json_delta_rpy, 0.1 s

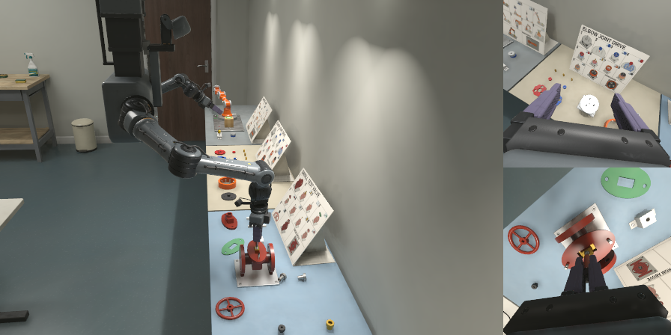R 500 -458 978, 0 0 -100, 39 92 0, 12. L 393 545 1209, 72 26 -64, 34 -94 0, 94. Base. Camera 283 -1692 1856, 13 90 -42, 99 -13 3

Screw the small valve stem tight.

{"right": {"grip": 0.25}}
